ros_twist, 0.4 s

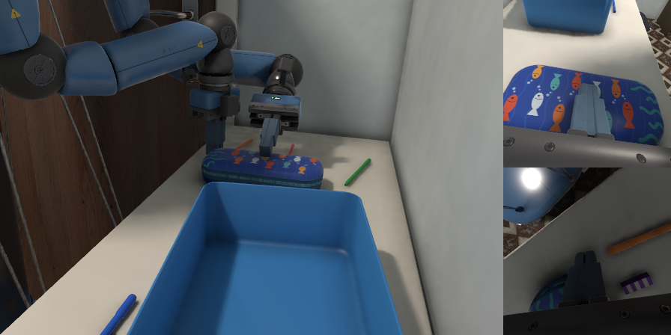R 366 70 31, 0 1 -100, 53 85 0, 1. L 471 3 65, -11 -87 -48, -99 13 -1, 0. Base. Camera 506 -757 317, -7 93 -36, 99 9 4

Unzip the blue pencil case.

right_twist: {linear: {x: -0.001, y: 0.000, z: 0.000}, angular: {x: -0.01, y: 0.00, z: -0.01}}
right_gripper: {position: 0.018}
left_twist: {linear: {x: 0.000, y: 0.000, z: 0.000}, angular: {x: 0.00, y: 0.00, z: 0.00}}
left_gripper: {position: 0.000}
cmd_vel: {linear: {x: 0.000, y: 0.000}, angular: {z: 0.000}}
